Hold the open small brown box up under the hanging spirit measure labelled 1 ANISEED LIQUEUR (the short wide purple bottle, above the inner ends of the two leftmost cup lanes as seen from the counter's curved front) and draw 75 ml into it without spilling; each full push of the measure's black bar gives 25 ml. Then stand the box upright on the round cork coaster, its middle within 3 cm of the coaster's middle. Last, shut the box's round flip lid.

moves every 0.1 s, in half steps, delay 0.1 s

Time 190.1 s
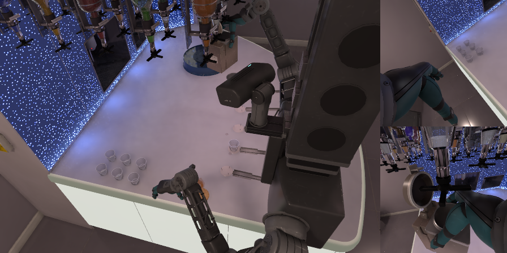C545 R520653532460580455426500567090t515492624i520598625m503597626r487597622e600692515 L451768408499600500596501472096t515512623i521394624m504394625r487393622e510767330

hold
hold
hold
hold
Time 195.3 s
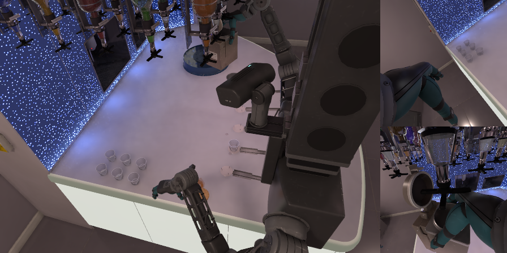C545 R520649532459579454426500567090t515492624i520598625m503597626r487597622e600688515 L451768408499600500596501472096t515512623i521394624m504394625r487393622e510767330

hold
R503500503
R501512504
R497530503
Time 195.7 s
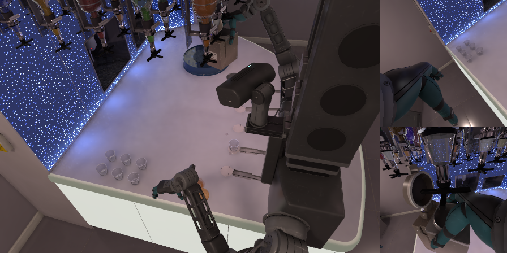C545 R520649532459579454426500567090t515492624i520598625m503597626r487597622e600690515 L451768408499600500596501472096t515512623i521394624m504394625r487393622e510767331

R493542502
R486556500
R482570502e500560497
R486586500501502499500e501576493
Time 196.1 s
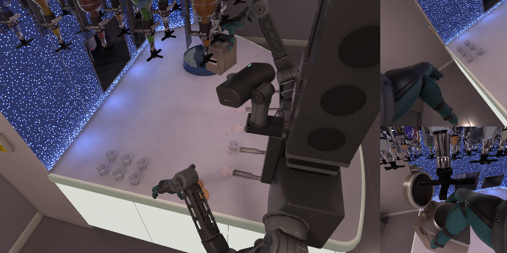C545 R518660532459580455426500567090t515492624i520598625m503597626r487597622e599700515 L451768408499600500596501472096t515512623i521394624m504394625r487393622e510767330

R491596497501504499500
R488600486499506499500
R483598475499508499500
R474594464500508500500
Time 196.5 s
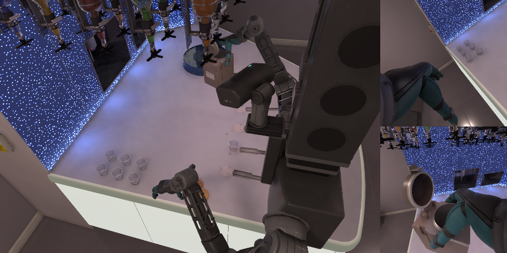C545 R515681530458580457428500570090t515492624i520598625m503597626r487597622e599721511 L451768408499600500596501472096t515512623i521394624m504394625r487393622e510767331

R468590455500508500500
R465586450500508500500e515566464
R464586448500508500500
R464586451500508500500
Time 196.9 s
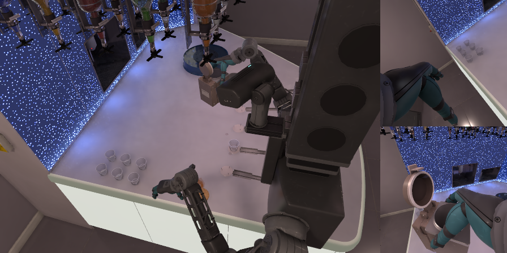C545 R508701520455580460433500574090t515492624i520598625m503597626r487597622e601736503 L451768408499600500596501472096t515512623i521394624m504394625r487393622e510767331

R462588453499508499500
R462588455499510499500
R460588458500512500500
R457590464499512501500
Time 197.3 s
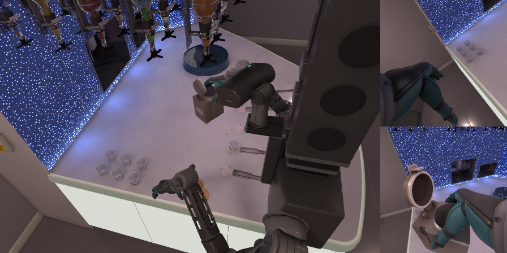C545 R500721510453580463439500579090t515492624i520598625m503597626r487597622e604746495 L451768408500600500596501472096t515512623i521394624m504394625r487393622e510767331

R456590468499514501500
R456590471500516500500
R457590470500516500500e504522476
R461590465500516500500e501526470
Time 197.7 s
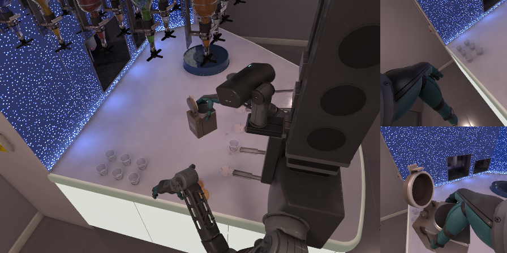C545 R490741503449580469448500585090t515492624i520598625m503597626r487597622e605752489 L451768408499600500596501472096t515512623i521394624m504394625r487393622e510767331

R467592457500518500500e496534463
R475590448500518500500e496540452
R482586441500518500500e499542443
R489584437500518500500e500540436
